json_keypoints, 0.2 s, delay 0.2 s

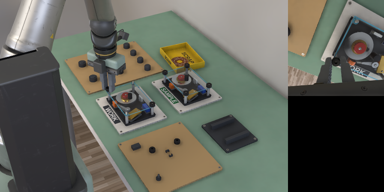R 269 -309 863, 0 0 -100, -86 -50 0, 17. Base. Camera -770 94 1657, 71 -36 -60, -46 -89 -2
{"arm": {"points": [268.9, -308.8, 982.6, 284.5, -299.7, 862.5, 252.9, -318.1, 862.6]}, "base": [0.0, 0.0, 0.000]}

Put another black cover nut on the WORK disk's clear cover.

{"arm": {"points": [268.0, -308.0, 980.6, 281.5, -313.2, 860.6, 254.5, -303.2, 860.6]}, "base": [-0.1, 0.0, 0.000]}
